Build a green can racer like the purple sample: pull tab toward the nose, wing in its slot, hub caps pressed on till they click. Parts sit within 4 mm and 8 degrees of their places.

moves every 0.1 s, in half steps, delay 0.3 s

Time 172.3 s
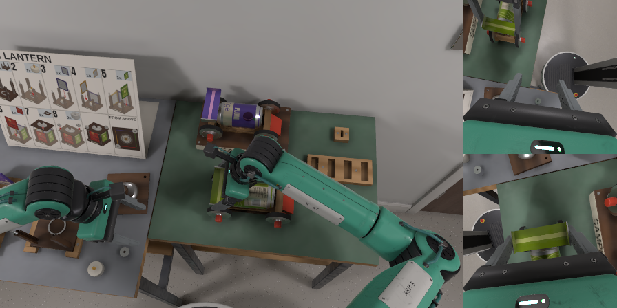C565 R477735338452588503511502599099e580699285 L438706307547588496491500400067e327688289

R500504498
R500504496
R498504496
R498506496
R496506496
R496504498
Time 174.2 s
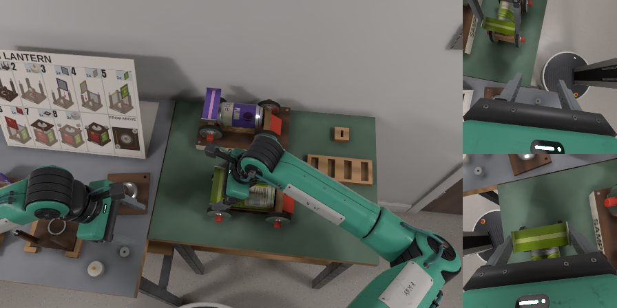C565 R477735338451587503511502599099e581699284 L438706307547588496491500400067e327688289

R500506492
R498506492
hold
R496506492
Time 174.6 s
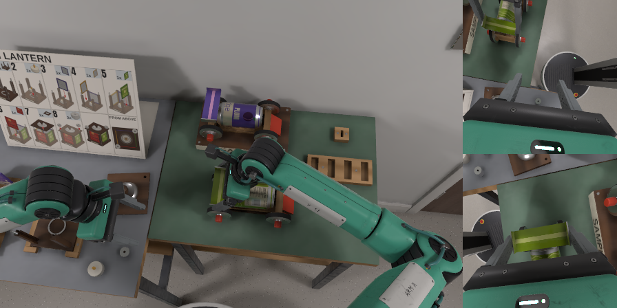C565 R477735337451587504511501599099e581699284 L438706307547588496491500400067e327688289

R494506492
R492506494
R492506496
R492504498
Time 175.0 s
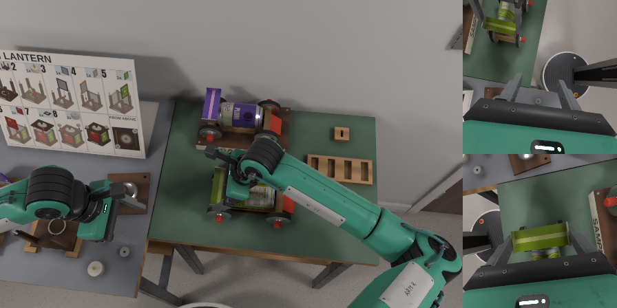C565 R477735337452588504511501599099e581699284 L438706307547588496491500400067e327688289

R494504500
R494504502
R496506504
R500504504
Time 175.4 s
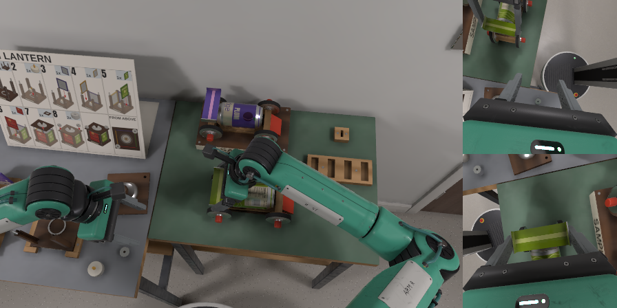C565 R476735337453588503511502599099e580699285 L438705307547588496491500400067e328688289

R504504504
R506504504
R508506502
R510506501
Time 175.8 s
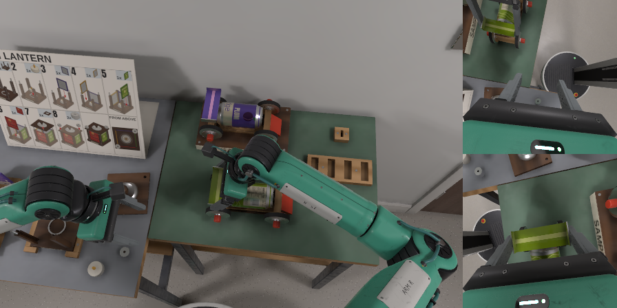C565 R476735338452588502511503599099e579700286 L438705307547588496491500400067e327688289

R510504501
R510506499
R508506496
R508504494
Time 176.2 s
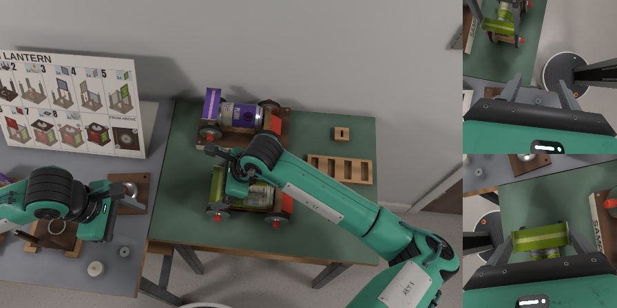C565 R476735338451587503511503599099e580699285 L438705307547588496491500400067e327688289

hold
R506506492
R504506492
R503506490
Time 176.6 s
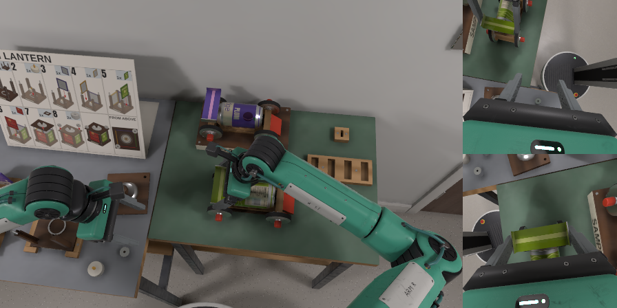C565 R477735338451587504511502599099e581699284 L438706307547588496491500400067e327688289

R501506490
hold
R499506490
R497506488
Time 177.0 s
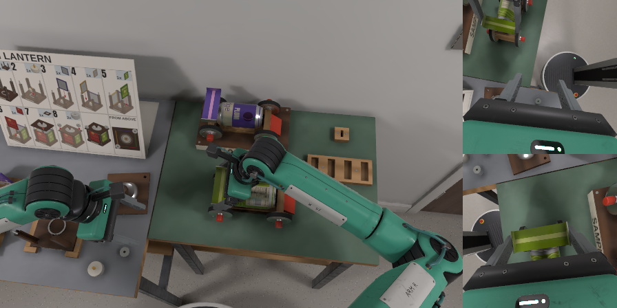C565 R477735338452587504511501599099e581699284 L438706307547588496491500400067e327688289

R495506490
R495506490
R494506492
R492506494
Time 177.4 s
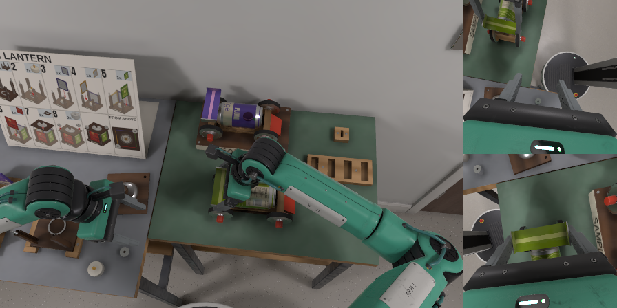C565 R477735337452588504511501599099e581699284 L438706307547588496491500400067e327688289

R490506493
R490506495
R490504497
hold
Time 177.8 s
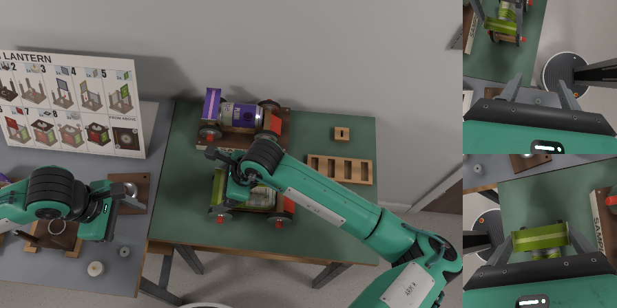C565 R477735337453588504511501599099e581699284 L438705307547588496491500400067e327688289

R492504500
R494504502
R494504504
hold
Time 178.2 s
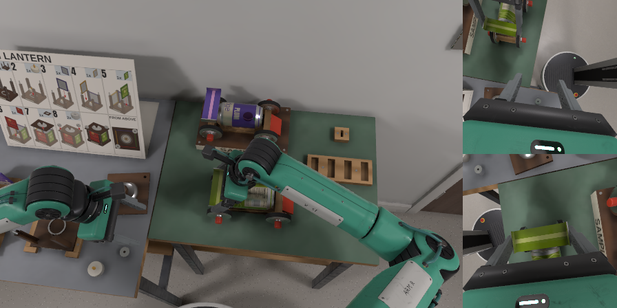C565 R476735336453588503511502599099e580699285 L438706307547588496491500400067e327688289

R498504502
R500504504
R502504506
hold
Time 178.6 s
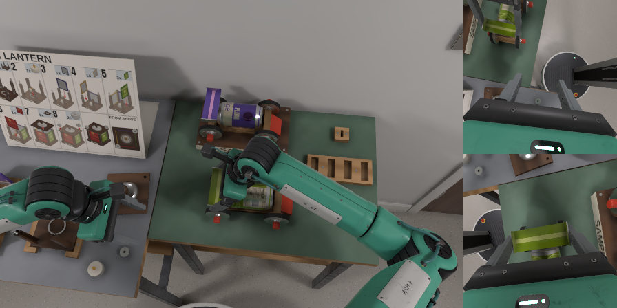C565 R475735337453588503511503599099e579700286 L438705307547588496491500400067e327688289

R502504506
hold
R504504504
R506504504
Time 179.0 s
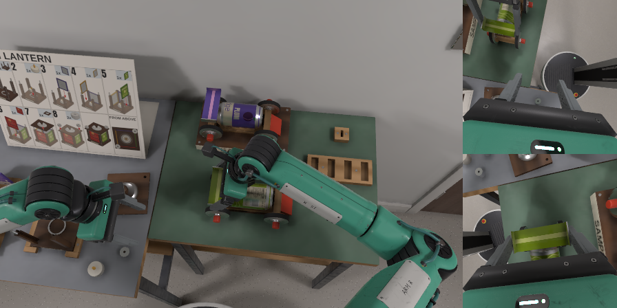C565 R475735338452588502511503599099e579700286 L438705307547588496491500400067e327688289

R506504502
R506504500
R508504500
R510506501
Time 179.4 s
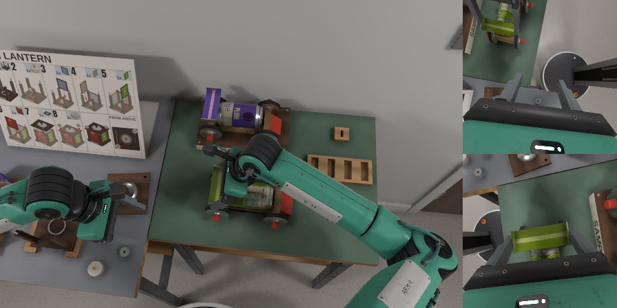C565 R476735338452588502511503599099e579699286 L438705307547588496491500400067e327688289

hold
R510504499
hold
R506504496
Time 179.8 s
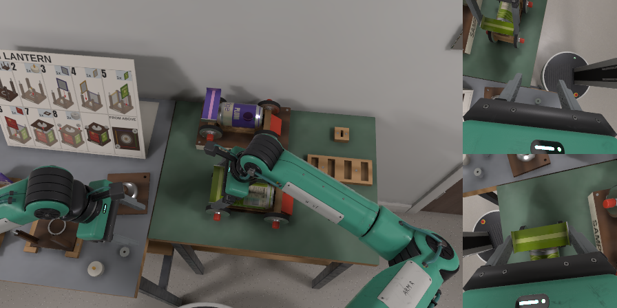C565 R476735339451587503511503599099e580699285 L438705307547588496491500400067e327688289

hold
R504506494
hold
R506506492
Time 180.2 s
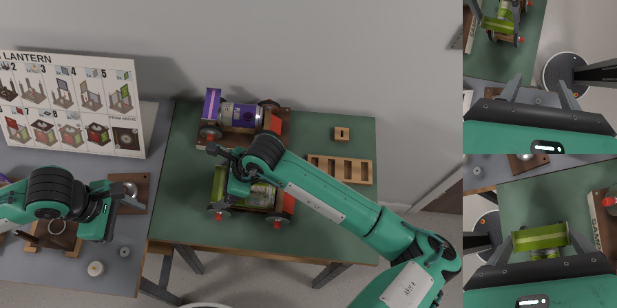C565 R477735339451587503511502599099e581699285 L438706307547588496491500400067e327688289

R507506490
hold
R505506490
hold
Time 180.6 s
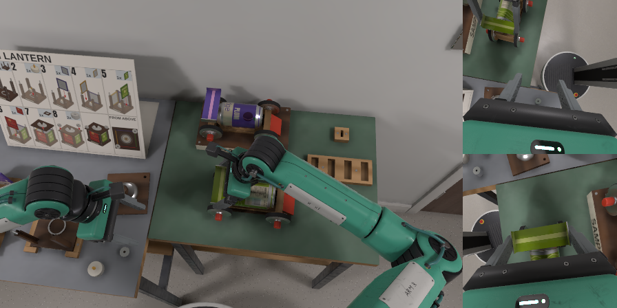C565 R477735338451587504511502599099e581699284 L438706307547588496491500400067e327688289

hold
R500506492
R501506490
hold
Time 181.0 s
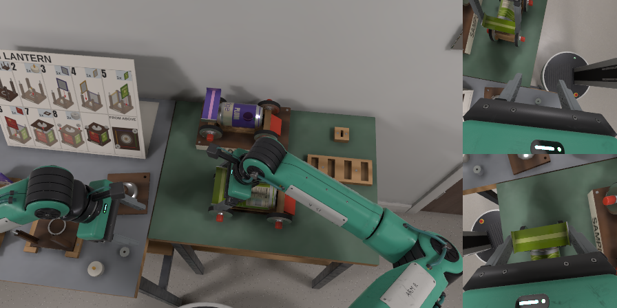C565 R478735338451587504511501599099e582699284 L438706307547588496491500400067e327688289

R499506490
R497506490
R497506490
R494506492
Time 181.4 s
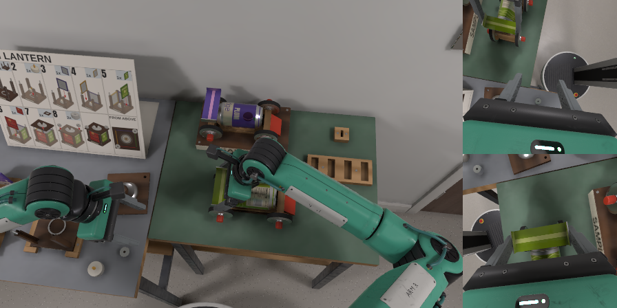C565 R478735337452587504511501599099e582699284 L438706307547588496491500400067e327688289

R492506492
hold
R492504494
R492504496
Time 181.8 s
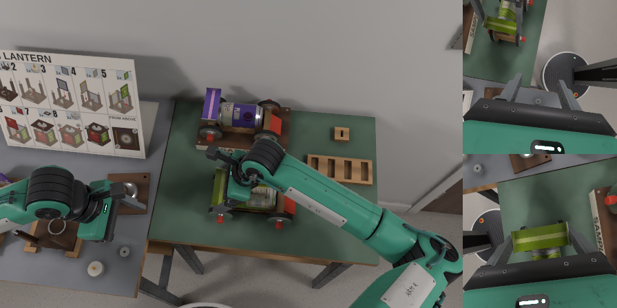C565 R477735337452588504511501599099e581699284 L438706307547588496491500400067e327688289

hold
R492504498
R492504500
R492504500
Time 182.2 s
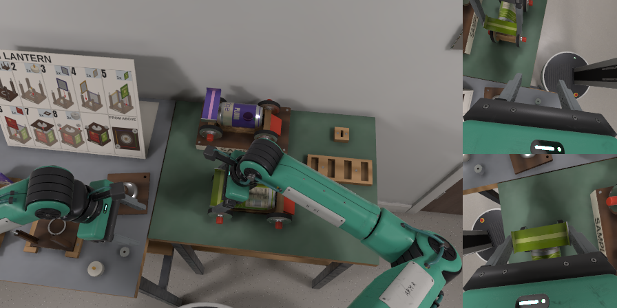C565 R477735336453588504511502599099e581699284 L438706307547588496491500400067e327688289

R492504500
R494504500
R496504502
hold
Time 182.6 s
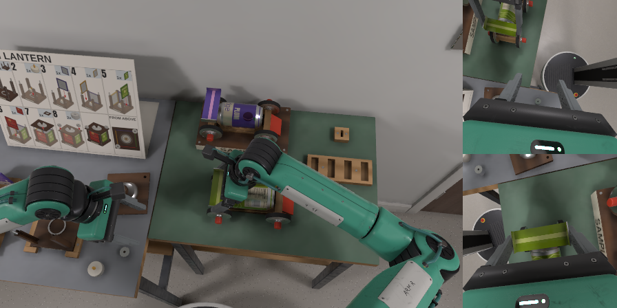C565 R476735336453588503511502599099e580699285 L438705307547588496491500400067e327688289

R496504504
hold
R498504506
hold
